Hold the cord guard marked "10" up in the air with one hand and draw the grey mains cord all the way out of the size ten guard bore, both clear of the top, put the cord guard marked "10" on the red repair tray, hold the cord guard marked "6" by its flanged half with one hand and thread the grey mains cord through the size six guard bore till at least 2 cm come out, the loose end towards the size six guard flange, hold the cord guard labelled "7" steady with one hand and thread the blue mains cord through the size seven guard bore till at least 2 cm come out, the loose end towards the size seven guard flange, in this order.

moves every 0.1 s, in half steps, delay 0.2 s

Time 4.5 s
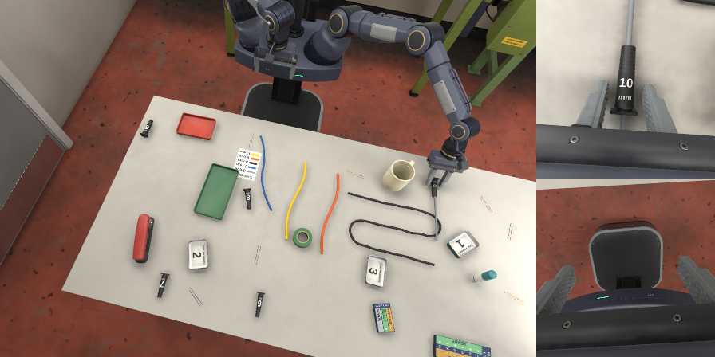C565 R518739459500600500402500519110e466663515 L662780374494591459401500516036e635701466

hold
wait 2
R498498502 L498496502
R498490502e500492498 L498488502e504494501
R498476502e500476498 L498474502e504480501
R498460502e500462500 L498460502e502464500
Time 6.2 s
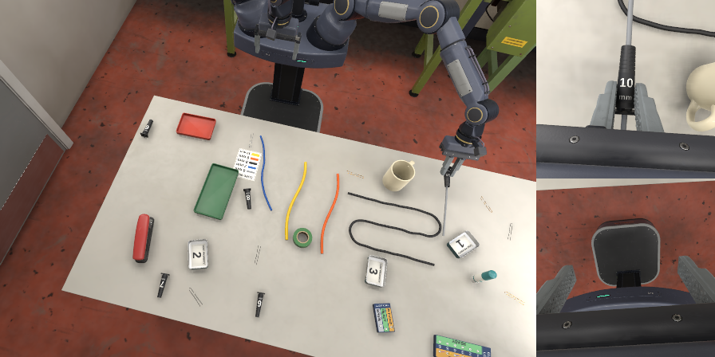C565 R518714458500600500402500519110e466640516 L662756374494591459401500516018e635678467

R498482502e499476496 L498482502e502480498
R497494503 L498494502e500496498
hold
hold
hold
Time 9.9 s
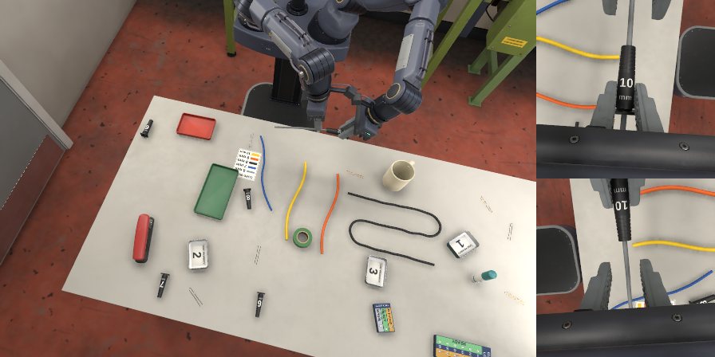C565 R550723397520598496481500402030e500677468 L568730394453588509519500598018e617662463

R497498505
hold
R499504504500500500492
R500512502
R502524502
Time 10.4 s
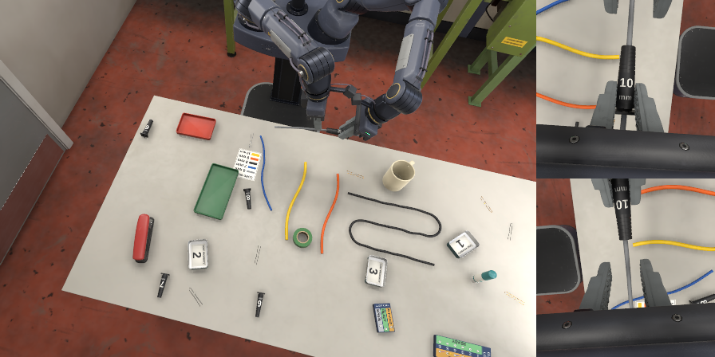C565 R550723398521598496481500402030e500676468 L568730394453588509519500598018e617662463

R502534502500498502500
R504536501
R504528501
R500516502
hold
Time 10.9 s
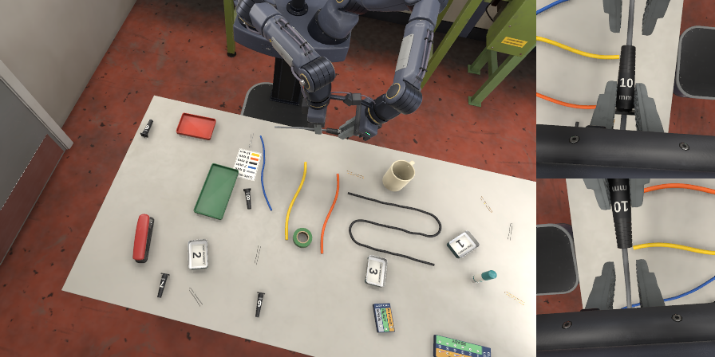C565 R552731397519598496482500402022e500680467 L568730394453588509519500598018e617662463

R499500504
R499498504500500500478
hold
hold
R499500504
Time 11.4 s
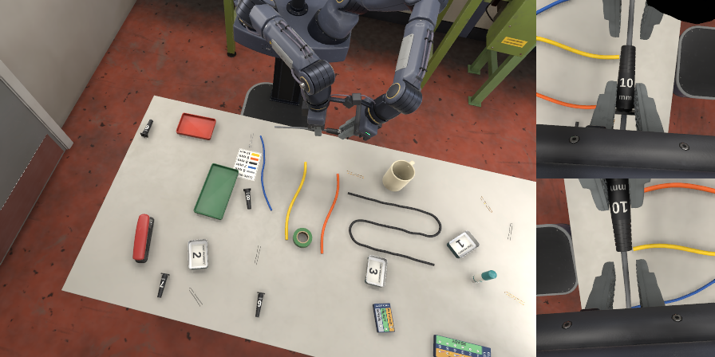C565 R552732397519598496482500402022e500680467 L568730394453588509519500598018e617662463

hold
hold
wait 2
R485498506
R467498510
R443498513e434484501
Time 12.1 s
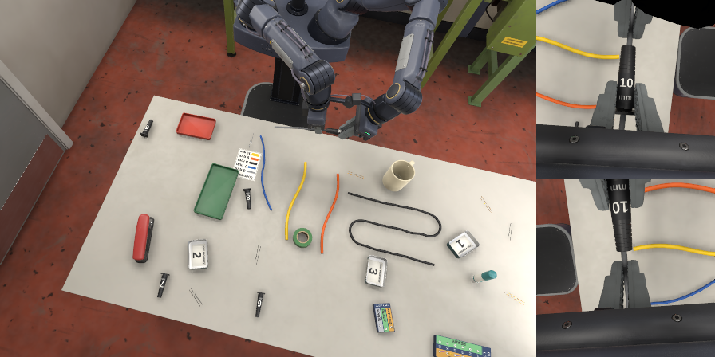C565 R552732397519598496482500402005e500680467 L568730394453588509519500598018e617662463

R425498515
R416500517 L498498502
R416500517
R416498517
R414498518
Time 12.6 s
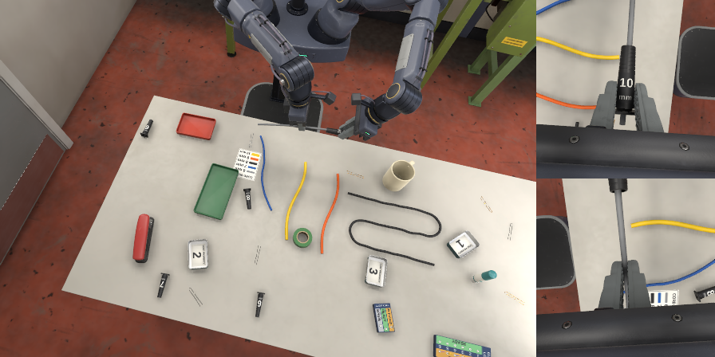C565 R537732400520598496482500402005e483674468 L568730394453588509519500598018e617662463

R416500517
R422500518
R438498514
R459498509
R481498506
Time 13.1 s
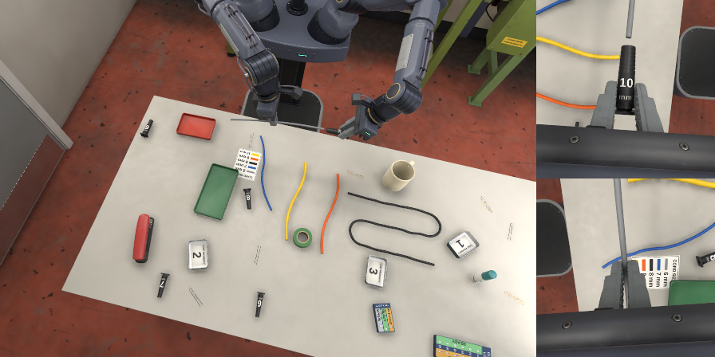C565 R515733404520598496482500402005e465669475 L568730394453588509519500598018e617662463

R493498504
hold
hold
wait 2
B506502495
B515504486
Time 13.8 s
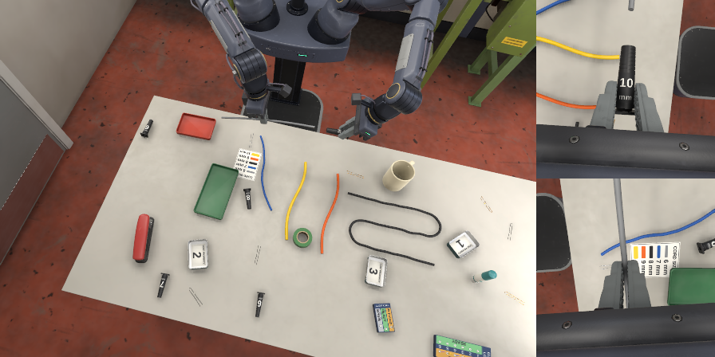C565 R509733405519598496482500402005e461668476 L568730394453588509519500598018e617662463

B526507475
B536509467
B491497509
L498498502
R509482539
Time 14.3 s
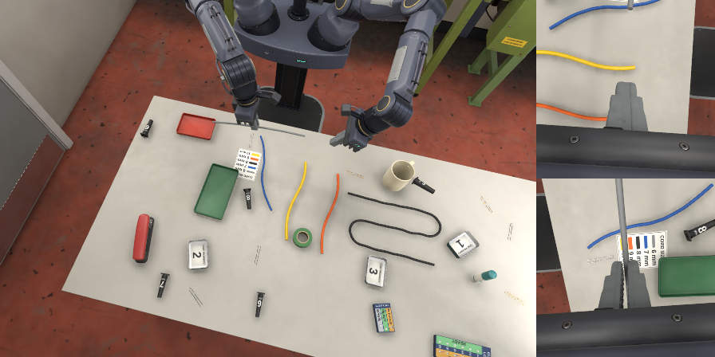C565 R499733395519598495474500403005e458668472 L557731379454588513526500597000e612662447

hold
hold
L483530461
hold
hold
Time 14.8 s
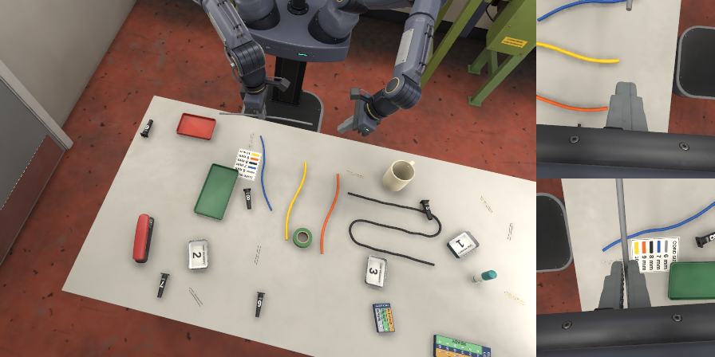C565 R507732405519598495480499402005e460668476 L566729393453588509520501598000e615661459

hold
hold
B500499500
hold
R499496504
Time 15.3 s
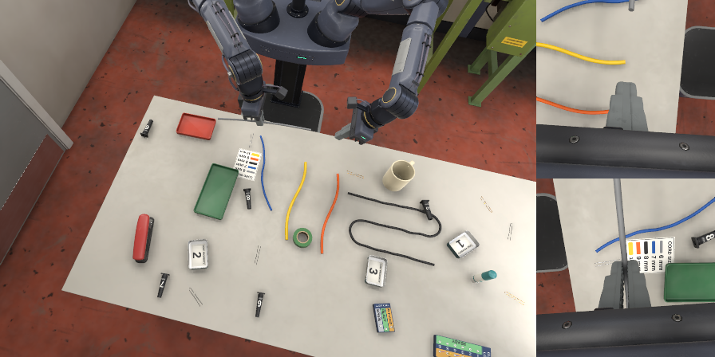C565 R506732402519598496480500402005e460668475 L565730390453588510521500598000e615662458

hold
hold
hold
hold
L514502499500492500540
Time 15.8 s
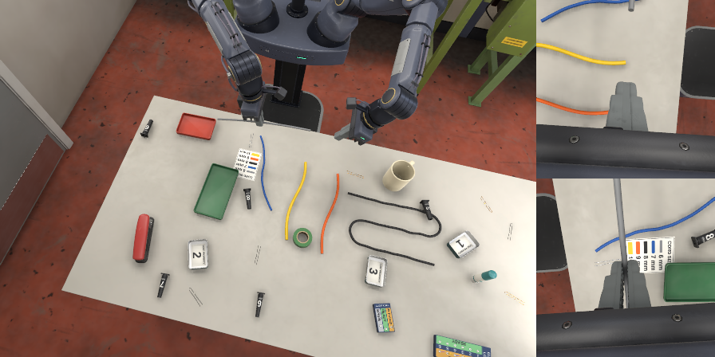C565 R506732402519598496480500402005e460668475 L565730390454588510521500598000e615662458

L531506493500482502540
L558512483499468504540
L579518476499458504540
L598522471499448504538
L605524468497444505500
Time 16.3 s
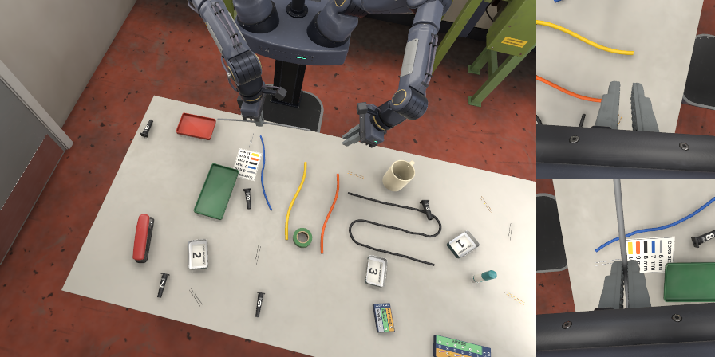C565 R506732402519598496480500402005e460668475 L574732387451587502504500600019e618661460

L609526467497442505500
L609526467499442506500
L611524466499442506500
L613526466497442505500
L614526468497442505500
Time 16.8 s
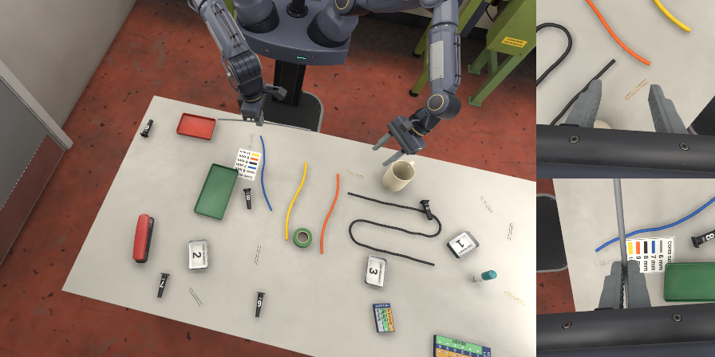C565 R506732402519598496480500402005e460668475 L605740376454584473449500586050e630663466

L610524469499442504500
L612524468499442504500
L614526468497442505500
L608536471497444505500
L596546472499450504500
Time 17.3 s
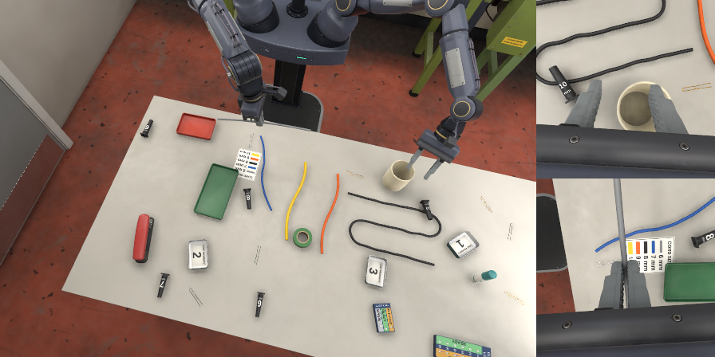C565 R506732402519598496480500402005e460668475 L633747368469582452415497552050e635667466

L566562477498464502500
L537574483498478500500
L514564491
L503540495
L496518499500500500500
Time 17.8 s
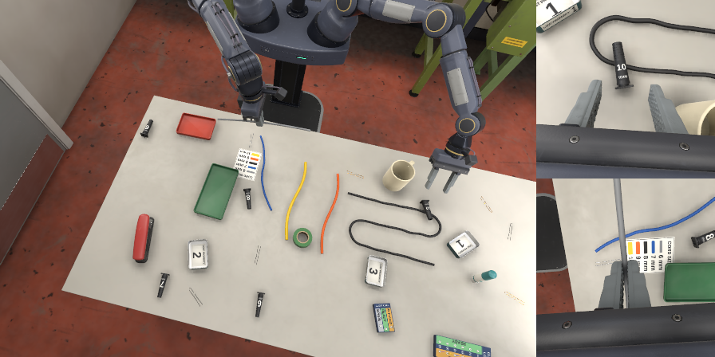C565 R506732402519598496480500402005e460668475 L652763361484581444402494520050e638679461

L496504501
hold
hold
L495506497500500500489
L493516489
L494530481500498500500
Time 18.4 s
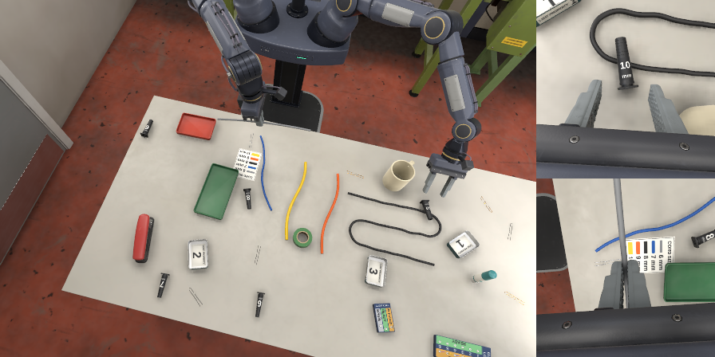C565 R506732402519598496480500402005e460668475 L652767360484581444402494520050e638684459

L493536477
L493538477
L493532477
L494524483
L493516489
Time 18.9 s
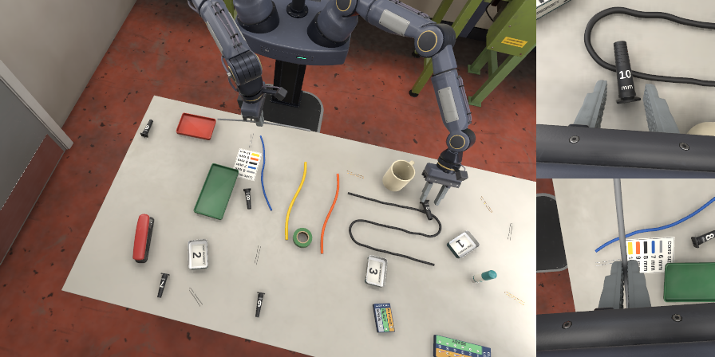C565 R506732402519598496480500402005e460668475 L651776355484581444402494519039e636693454

L497508495
hold
hold
L499496504498500498461
hold
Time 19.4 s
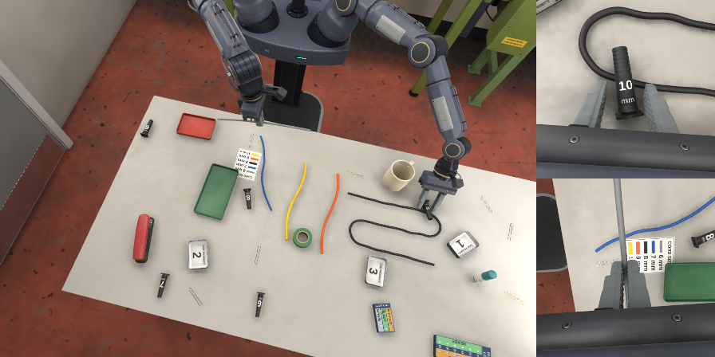C565 R506732402519598496480500402005e460668475 L650780351484581444402494519039e634700452

L498498502500500500500
hold
hold
L498496502
hold
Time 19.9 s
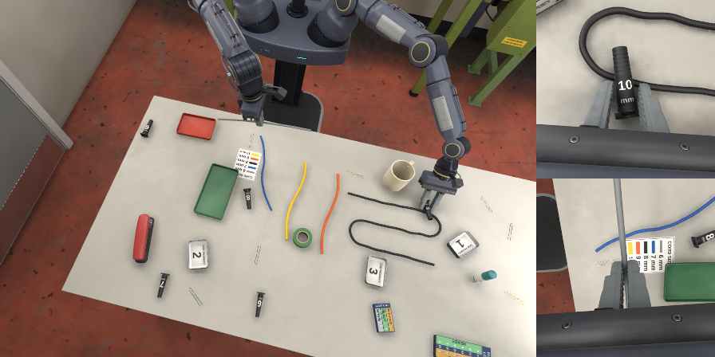C565 R506732402519598496480500402005e460668475 L650780351485581443402495519019e634700452

hold
hold
L498482502
L498462502
L499434504
L495414505
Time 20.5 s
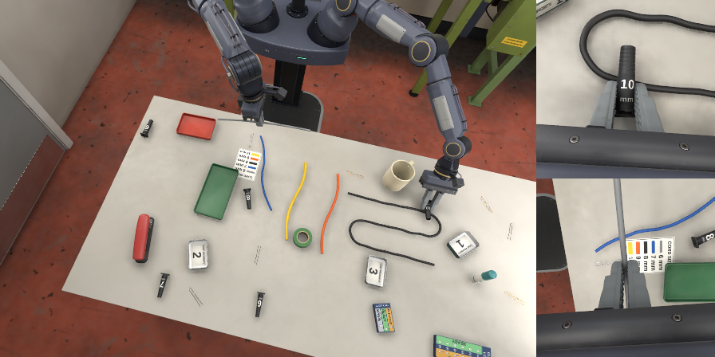C565 R506732402519598496480500402005e460668475 L650778351485581443402495519019e634699452

L484398512500502500500
L465398525502506500500
L440422544502512498500
L419452560502518498500
L405480569502520498500
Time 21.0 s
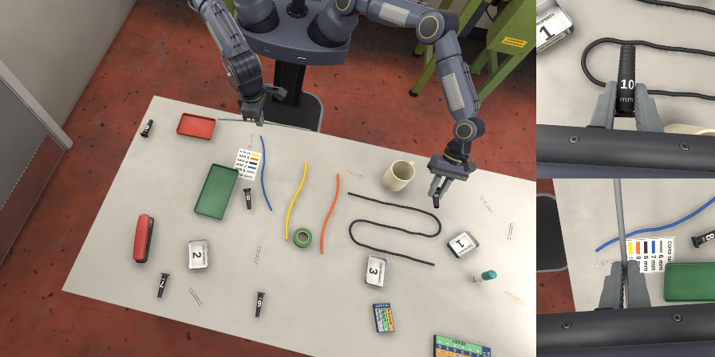C565 R506732402519598496480500402005e460668475 L643754356483581444403496523019e632676459

L402496572503520497500
L402504572503520497500
L403504569502520498500
L401506570502522498500
L403506569503522497500
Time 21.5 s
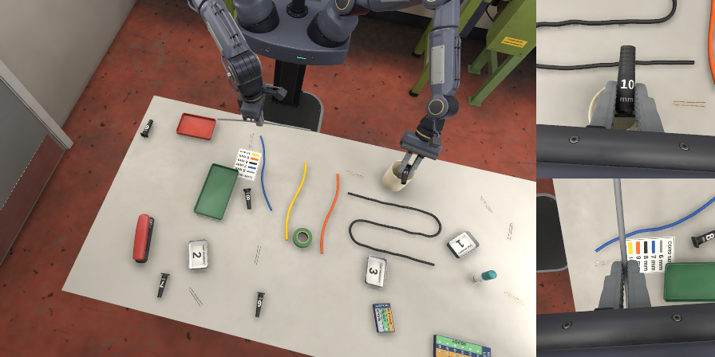C565 R506732402519598496480500402005e460668475 L620752373476583449408497539019e630661467

L404504571503520497500
L404504571502520498500
L405504569502520498500
L404506571503520497500
L402504572503520497500
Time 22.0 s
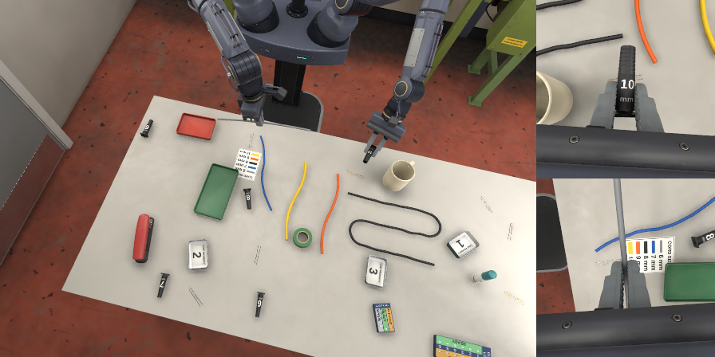C565 R506732402519598496480500402005e460668475 L592754393469584456418499557019e624650474

L404506571502520498500
L405506569502520498500
L402506572503522497500
L405504571503520497500
L404504573502520498500
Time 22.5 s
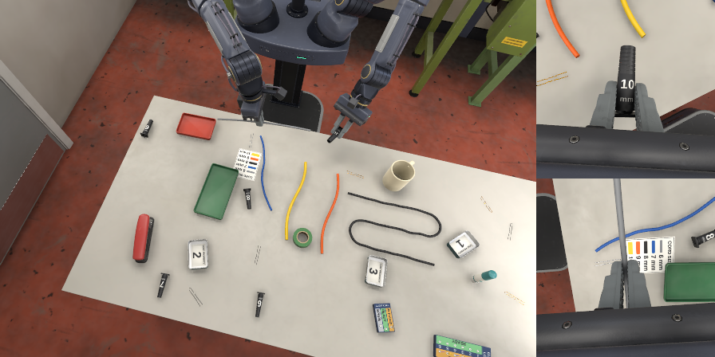C565 R506732402519598496480500402005e460668475 L569756410464586463428500570019e617646475

L404504571502520498500
L404506571502520498500
L404506571502520498500
L404506571502520498500
L405504571503520497500
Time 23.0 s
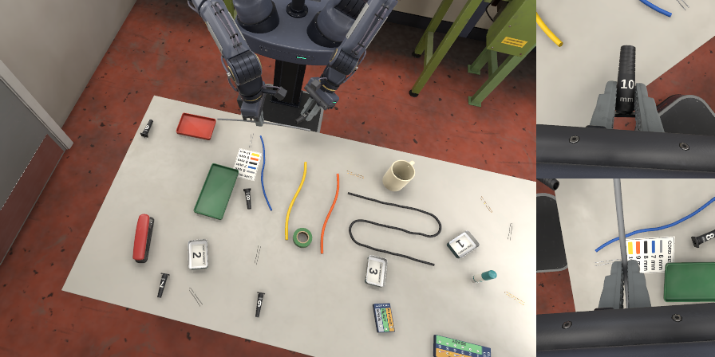C565 R506732402519598496480500402005e460668475 L543758429460587472443500582019e601641474

L404504573503522495500
L404506573501522496500
L405506571502520498500
L405504571502520498500
L407504571502520498500
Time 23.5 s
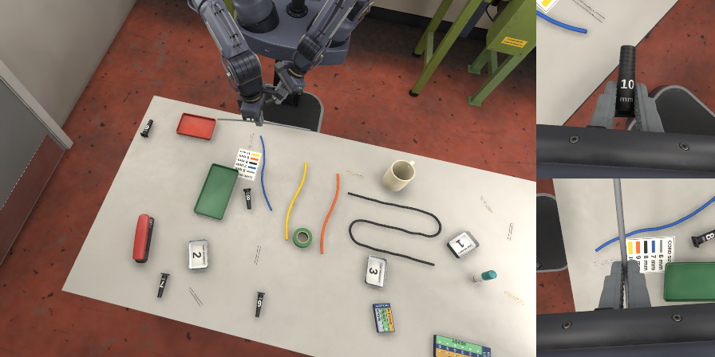C565 R506732402519598496480500402005e460668475 L518760448459589481459501591019e578639476

L411504568502518500500
L422504561502516500500
L443504546502514500500
L465502528502508500500
L485498514500504500500
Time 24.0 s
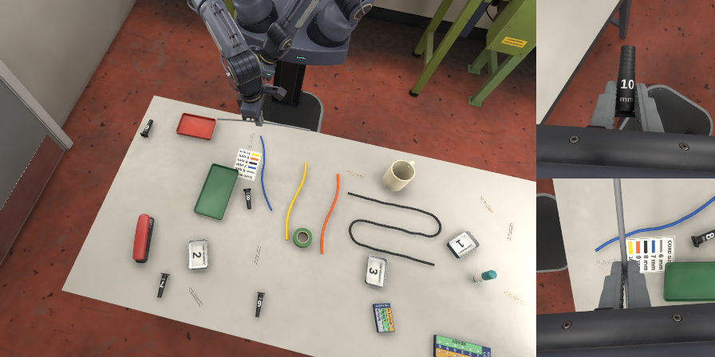C565 R506732402519598496480500402005e460668475 L495761465459590489475500597019e558640484

hold
L500498502
hold
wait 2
L504500501
hold
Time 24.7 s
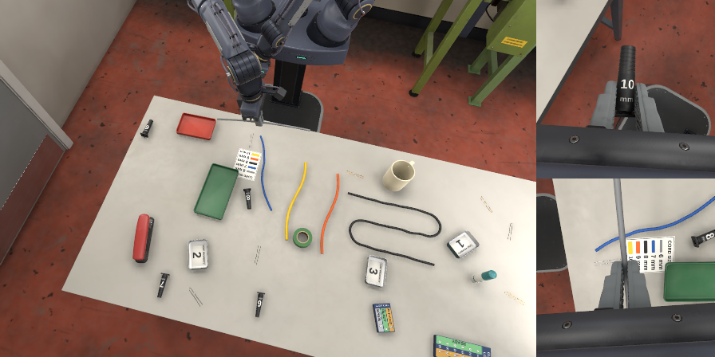C565 R506732402519598496480500402005e460668475 L492761467458590491478500597019e554641485

L504500501
hold
hold
hold
B503501497
B511504489
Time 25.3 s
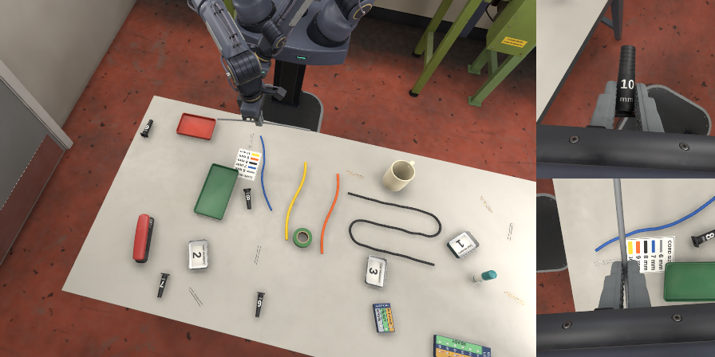C565 R506732402519598496480500402005e460668475 L492762467458590491478500597019e554641485

B523507478
B535509467
B545511457
B553513448
B560515442
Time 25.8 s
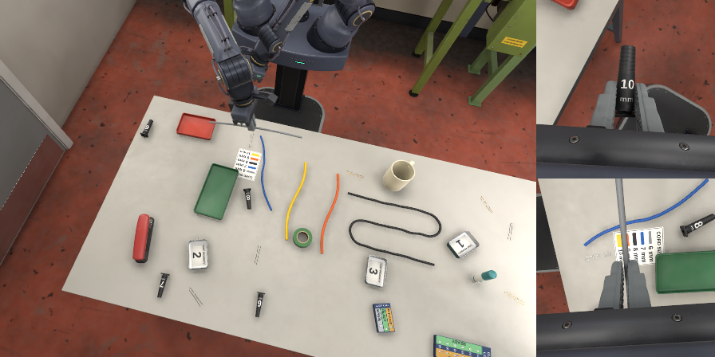C565 R496732394519598494472500404005e454668468 L487762459458590494485500599019e549641469

B562515441
B564515439
B561514441
B555513447
B549512453
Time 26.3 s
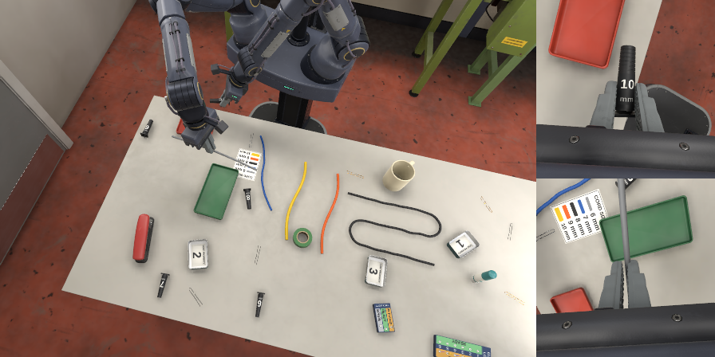C565 R462733373517598491452500412005e438668455 L468762439457590503507500600019e531641436

B539510462
B530508471
B517505483
hold
hold
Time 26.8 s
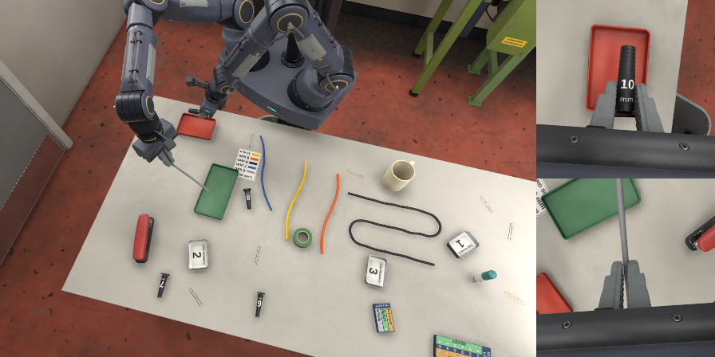C565 R439732365516598488440500420005e428668451 L454762429458590509521500598019e518641420

hold
hold
hold
hold
hold
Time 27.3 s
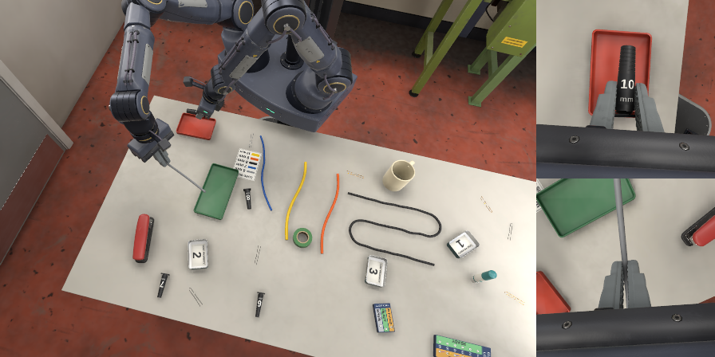C565 R438732365516598488439500420005e427668450 L453762429458590509522500598019e517641419

R502498502 L498512500502500500500
L496528499504500499500
L491542498504500499500
L491552498506498499500
L494552499
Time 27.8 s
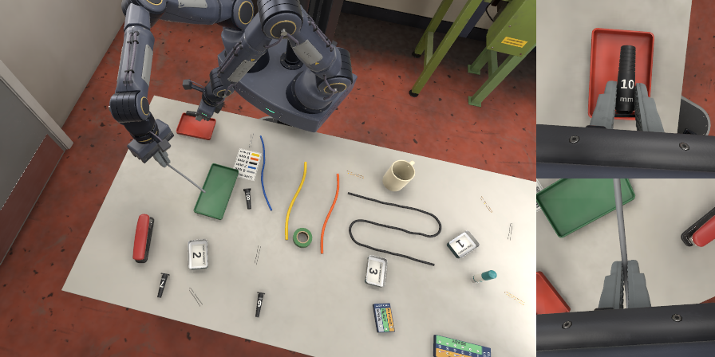C565 R437732365516598488439500420005e427668450 L452766429459591511522498598019e512645415

L498546498
L500536502
L502528502500500500514
L502516500
hold
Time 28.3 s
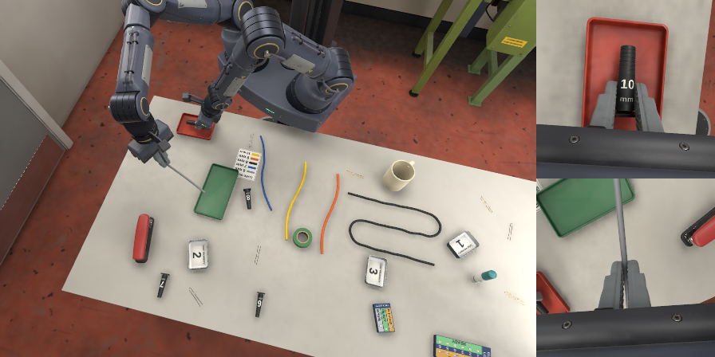C565 R437732365516598488440500420005e427668450 L451777428460591513521495598019e505653411

hold
hold
hold
L502482502
L503464497500498500518
L514450472500492500500
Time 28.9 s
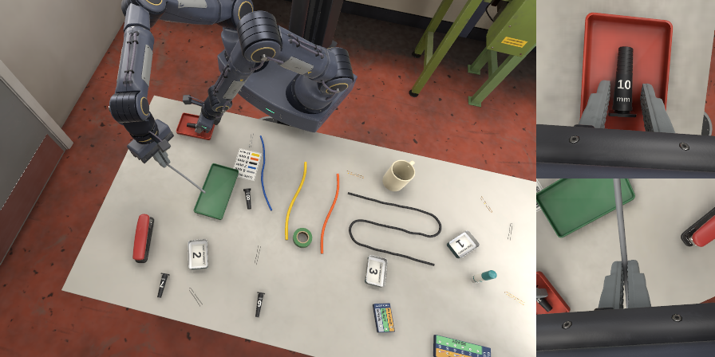C565 R437732365516598488440500420005e427668450 L451780428460591513521495598033e504654410

L525452441500482500500
L537466409500472500500
L543486394500466500500
L547494384498464498500
L547496384498464498500
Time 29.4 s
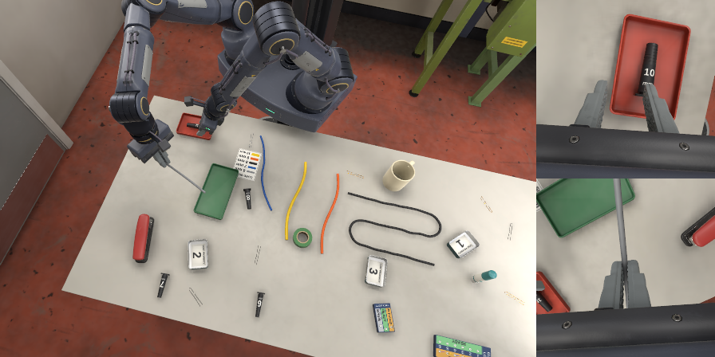C565 R438732365516598488440500420005e427668450 L456769414458591507505495600051e517646405

L547494384498462498500
L547496384500462500500
L549496382498462500500
L550496386498464498500
L548494386498464498500
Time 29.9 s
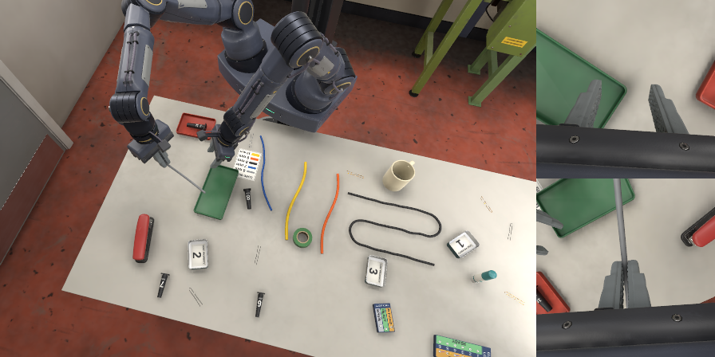C565 R438732365516598488440500420005e427668450 L467768385459591493474496597051e526645397

L547494384498462498500
L549494384498462500500
L550494386498464500500
L551494384498464498500
L548496386500464498500
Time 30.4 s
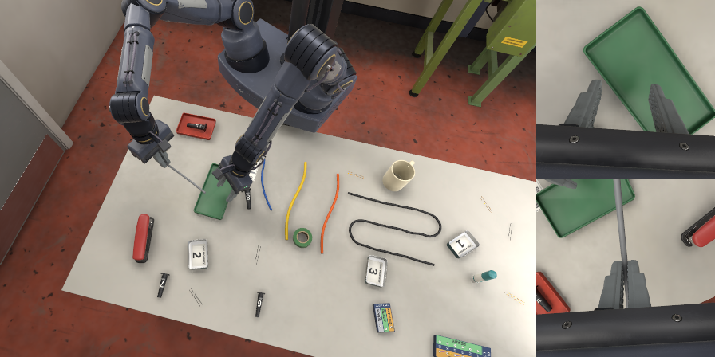C565 R438732365516598488440500420005e427668450 L481767351465591477440497580051e533647389

L548494386498462500500
L552494386498462500500
L552494386498464498500
L550494386498462498500
L548494388498462498500
